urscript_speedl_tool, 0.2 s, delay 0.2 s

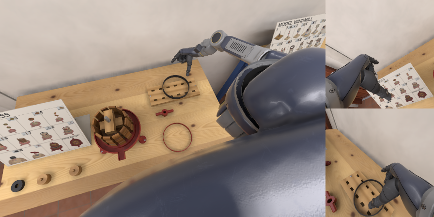R 93 599 521, -30 91 -27, -65 1 76, 72, tips 15 -12 123, 15 106 124, 6 44 74, -10 40 66, -21 39 60. L -513 328 149, -5 98 17, 30 18 -94, 71, tips 16 13 123, 15 -104 124, 6 -44 75, -10 -41 66, -22 -39 60. Base. Head -30 65. Camera 795, 0 91 42, 100 0 0

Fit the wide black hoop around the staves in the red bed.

speedl(in_tool([-0.033, 0.001, 0.077, 0.00, 0.00, 0.00]), a=5) # right
rq_move(64) # right
set_thumb([0.000, 0.000, 0.000]) # right
set_index([0.000, 0.000, 0.000]) # right
set_middle([0.000, 0.000, 0.000]) # right
set_ring([0.000, 0.000, 0.000]) # right
set_little([0.000, 0.000, 0.000]) # right
speedl(in_tool([0.001, 0.014, 0.082, 0.00, 0.00, 0.00]), a=5) # left
rq_move(65) # left
set_thumb([0.000, 0.000, 0.000]) # left
set_index([0.000, 0.000, 0.000]) # left
set_middle([0.000, 0.000, 0.000]) # left
set_ring([0.000, 0.000, 0.000]) # left
set_little([0.000, 0.000, 0.000]) # left
set_base([0.000, 0.000, 0.00])
set_head([0.00, 0.00])
